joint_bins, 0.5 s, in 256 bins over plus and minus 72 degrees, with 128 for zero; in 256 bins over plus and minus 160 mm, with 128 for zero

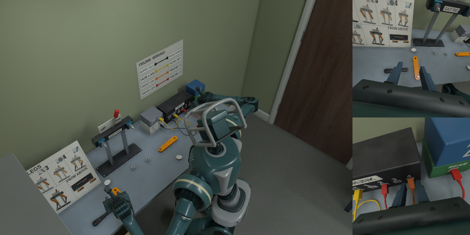R joints 109 106 -122 103 -117 38 28, 414 -597 56, 64 -20 -74, -31 -95 0, 25. L joints -2 58 41 127 -90 88 -9, 394 364 242, 66 -41 -63, -54 -84 -1, 45. Torso joints 294. Base. Camera -195 834 1443, 33 -63 -70, -89 -46 -1

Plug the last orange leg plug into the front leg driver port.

129 139 140 146 110 153 156 82 128 128 128 128 128 128 128 104 128 128 128 128
